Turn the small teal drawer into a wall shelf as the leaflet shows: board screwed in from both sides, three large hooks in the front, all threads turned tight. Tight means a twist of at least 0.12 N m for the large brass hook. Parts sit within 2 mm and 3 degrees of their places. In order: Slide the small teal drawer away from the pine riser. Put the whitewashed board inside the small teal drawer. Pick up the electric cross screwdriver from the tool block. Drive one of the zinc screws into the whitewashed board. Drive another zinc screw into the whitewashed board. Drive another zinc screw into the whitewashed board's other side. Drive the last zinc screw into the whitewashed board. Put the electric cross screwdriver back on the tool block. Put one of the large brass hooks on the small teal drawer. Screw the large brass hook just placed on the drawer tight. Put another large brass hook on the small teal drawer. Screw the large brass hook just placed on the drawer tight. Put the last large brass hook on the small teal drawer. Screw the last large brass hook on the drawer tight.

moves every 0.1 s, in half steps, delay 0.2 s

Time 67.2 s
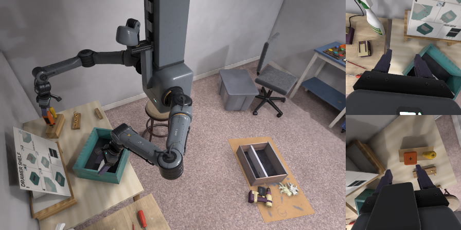C546 R298768508475597496487500599066e373692555 L416753395442577473457500590060e507682362

R485502507
hold
R500500498
hold
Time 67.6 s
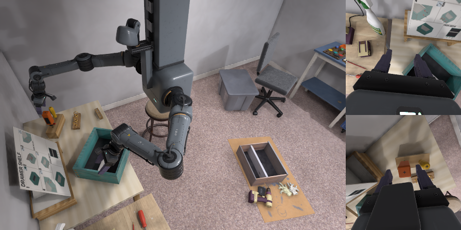C546 R290770513475597497489501599066e373692545 L416753395442577473457500590060e507682362

hold
hold
hold
R502508500500502500500
R502518500500504500500
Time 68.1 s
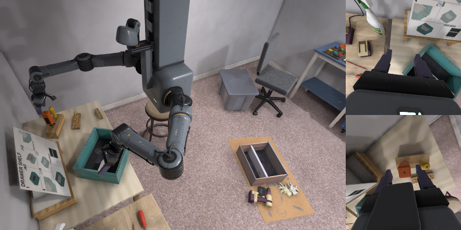C546 R290769512474597497489500599066e373692545 L416753395442577473457500590060e507682362

R504532501500504500500
R504544501500506500500
R504556501
R502558500500502500500
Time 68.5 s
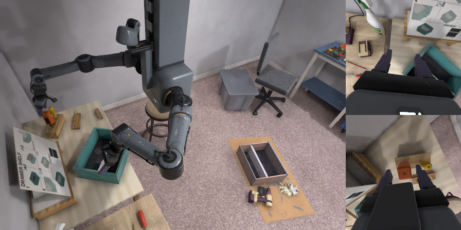C546 R291775512474597497492500600066e373694545 L416753395442577473457500590060e507682362

R500558502
R500554500
R500542498e509520467
R500526498e507514474
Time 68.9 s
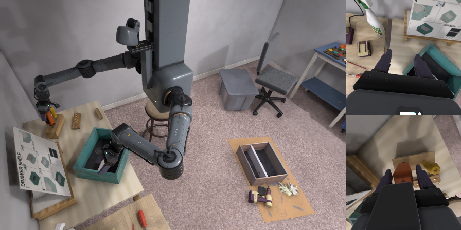C546 R291788513475597498494500600066e375701540 L416753395442577473457500590060e507682362

R498510500
hold
hold
R500498502500500500460
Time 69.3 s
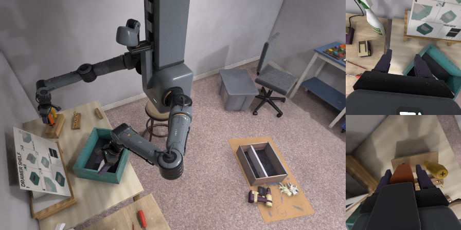C546 R291793512474597498493501600066e377704534 L416753395442577473457500590060e507683362

R500500500500500500460
R500500500500500500460
hold
R498500502500500500460
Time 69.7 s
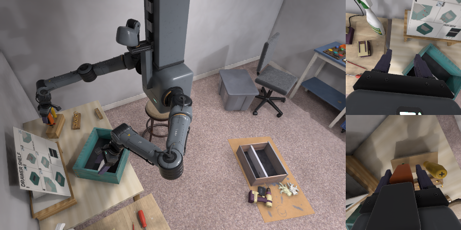C546 R291793512474597498493500600061e377704534 L416753395442577473457500590060e507683362

R500500500500500500490
R500500500500500500490
R500500500500500500490
hold
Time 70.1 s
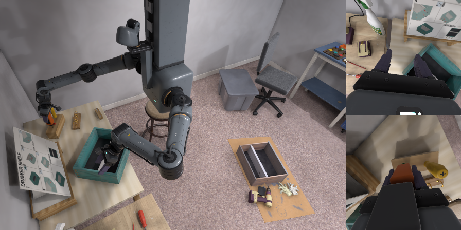C546 R291793512475597498493501600046e377704534 L416753395442577473457500590060e507683362

hold
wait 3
R500490500
R500480500
R498462500
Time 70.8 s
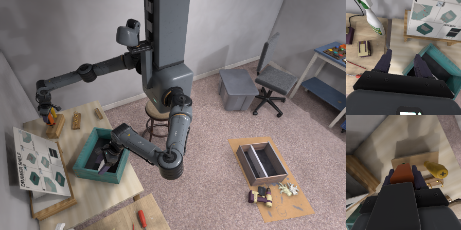C546 R291793512474597498493500600046e376704535 L416753395442577473457500590060e507683362

R498448502
R498436500
R500434500
R508434498
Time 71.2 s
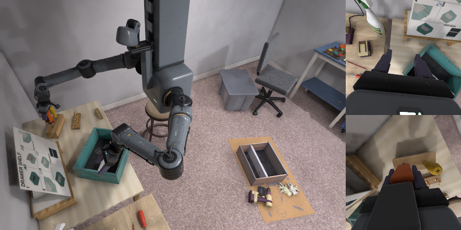C546 R291786512474597498493501600046e375700541 L417753395442577473457500590060e507683362

R520438500
R547446498500498500500
R572454494500496500500
R593462487500488498500e506478581
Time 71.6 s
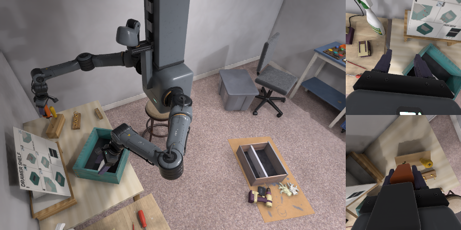C546 R294771512474597498493500600046e373693551 L416753395442577473457500590060e507683362

R605470477500480498500e507458568
R612474471502472498500e510446555
R616474468501466496500e511440541
R613472467501466496500e510446526
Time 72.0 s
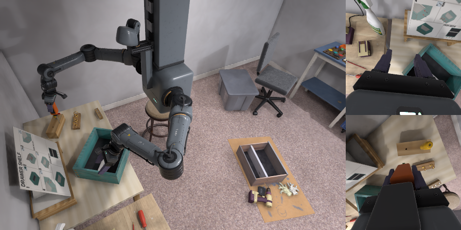C546 R313762509474596496485500599046e374688569 L416753395442577473457500590060e507683362

R616472468501466496500e509456521
R615470466500464498500e509462514
R615470464500464498500e508462507
R618472468500464498500e506466499
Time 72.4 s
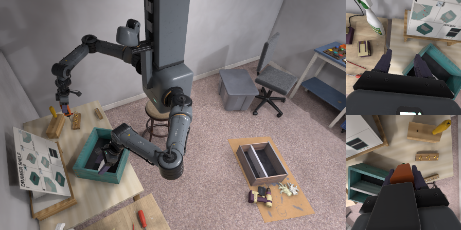C546 R342756501478597490457500590046e377674577 L416753395442577473457500590060e507683362

R615470466500464500500e503468493
R612474469500466500500e503464485
R602474471500468500500e502464481
R577480479500476500500e500474484
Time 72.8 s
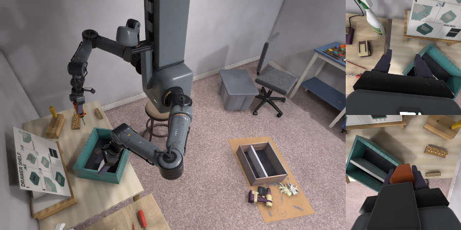C546 R368749494481597484434500575046e378667576 L416753395442577473457500590060e507683362

R550488487500484498500e501484487
R525494492e501492494
Re499498496
R500498498
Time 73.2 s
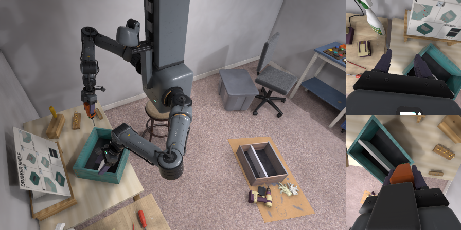C546 R382746491483597481423500564046e379663574 L416753395442577473457500590060e507683362

hold
B500500499
B501500492
B502500479
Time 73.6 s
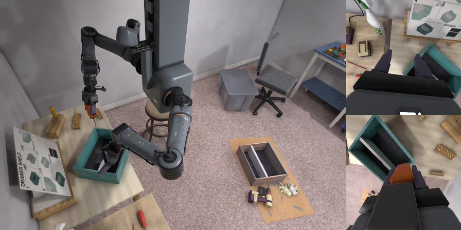C546 R383746490484597480423500564046e379663573 L416753395442577473457500590060e507683362

B503500465
B504501453
B504501442
B505500435
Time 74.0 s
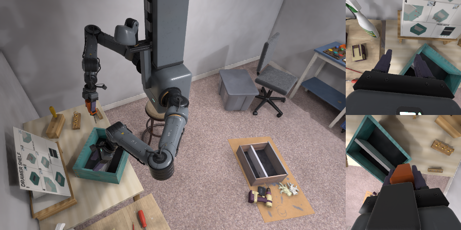C546 R381746499482597482428500570046e382663580 L407753401440577477465500594060e498683361

B506500431
B506501430
B506501432
B505500438
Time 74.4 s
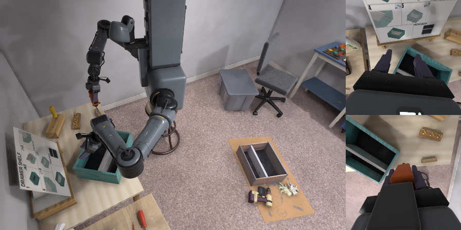C546 R380746521479597486444500583046e397663600 L386753420437577490485500599060e468683362

B504500446
B503500457
B503500470
B502500484
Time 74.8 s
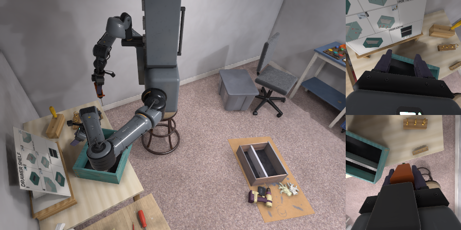C546 R384746541477597490460500592046e416663616 L371753441436577502503500600060e439683370

hold
hold
hold
hold
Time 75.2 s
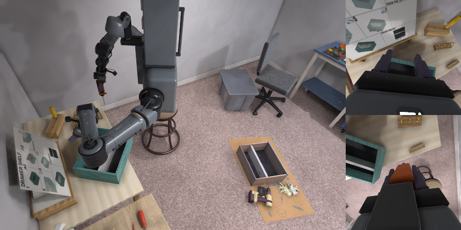C546 R385746546476597491464500593046e422663620 L368753446436577505507500600060e430683373

hold
R489514507 L509510502505492495500
R474532512 L520522506514482489500
R457556520 L535538511522468481500
R444578527 L550552513527456474500
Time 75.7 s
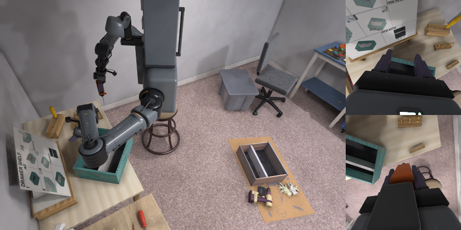C546 R384747546476597491464500593046e422664620 L369754446437578504505498600060e430683373

R441592531500502502500e487546499 L559560518530446469500
R447594528e487544495 L562564519530440467500e468506532
R463588518e488544490 L564566519525436466500e466500532
R480578511e488540492 L565566516523434466500e472512531
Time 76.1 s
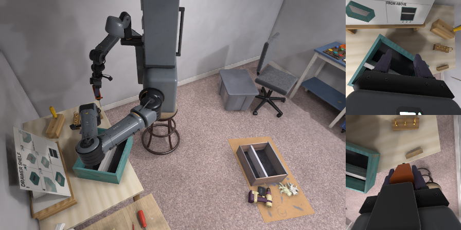C546 R371767553476597491465500594046e418676620 L381767450454589503465479591060e423686379

R491554504e493526495 L566564518519434467500e470506531
R498530500e495514497 L564564519515432466500e470512533
R500510500 L559564518510434469500
L559568516506440470500
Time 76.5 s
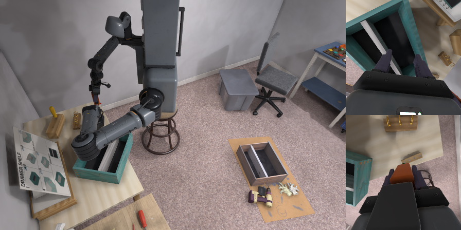C546 R367781555476597491465500594046e417682619 L394780453475597501425480563060e418687384

R500498500 L546572512505452476500
L528572508503468485500
L515558505500484492500
L505540503
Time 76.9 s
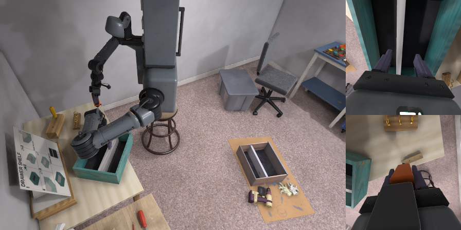C546 R367783555476597491465500594046e416682618 L406797457498600500402498519060e415700391

L500522500
hold
hold
hold
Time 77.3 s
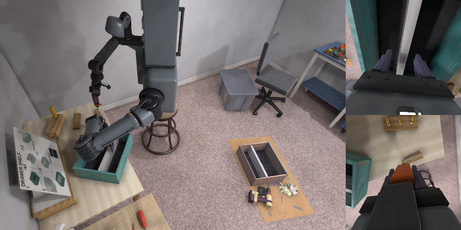C546 R367783555476597491465500594046e416682618 L408805457500600500401500515060e415703392

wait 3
R500500500 L500508500500498500500
R500502500 L500516500
R500504500498502500500 L500530500
R500506498 L498540500
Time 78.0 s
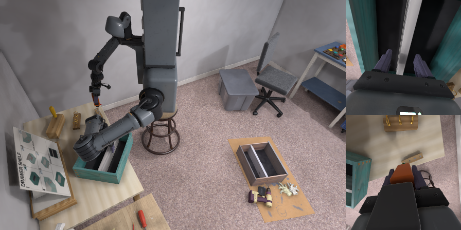C546 R367783555476597491465500594046e416683618 L408806457500600500401500514060e415704392

R502510500500500498500 L498544500e500520508
R500512500 L498542500e499516506
R500510500 L500530500
R500508500 L500520500500500502460
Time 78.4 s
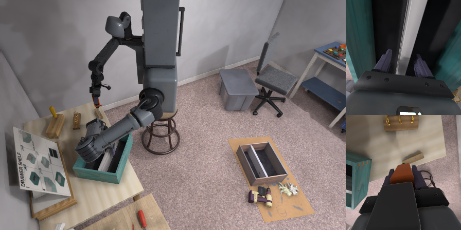C546 R367785554476597491466501594046e416684618 L407814457500600500401500514060e415708394

R500508500 L500510500500500502460
L500504500500500500460
L500500500
hold
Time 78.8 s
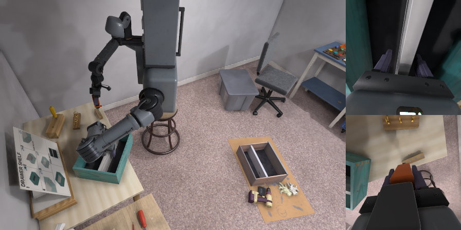C546 R367787554476597491465501594046e416685618 L407819457499600500401499514060e415710395

R502496502 L502500500500500500460
R502482502 L500500500500500500461
R500456500
R502436502496502501500
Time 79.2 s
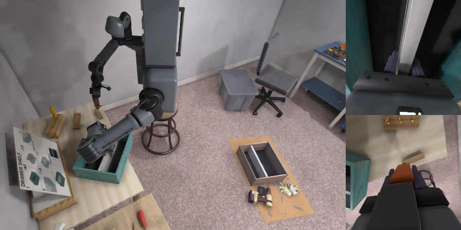C546 R367787554476597491465501594046e416685618 L407819457500600500401500514025e415711395

R522438505484506503500e545478545
R542452513471512507500e582492576
R561482517457518508500e622520598
R578508520444520508500e657544600
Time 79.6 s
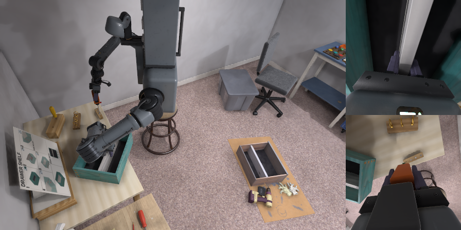C546 R369775555475596486468505594046e421680624 L407819457500600500401500514024e415710395

R586526518436520508500e676550582
R587538515431522505500
R583548512431520501500
R580560509430516499500
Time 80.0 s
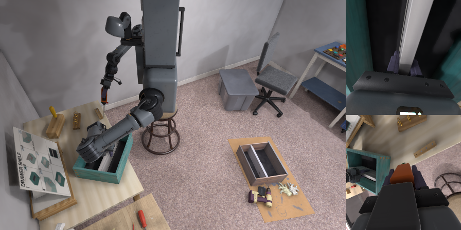C546 R386776559465582454480541589046e453688644 L407819457500600500401500514024e415711394

R572566502432512497500
R569570497435508494500
R561570489441504493500
R553566480447502493500
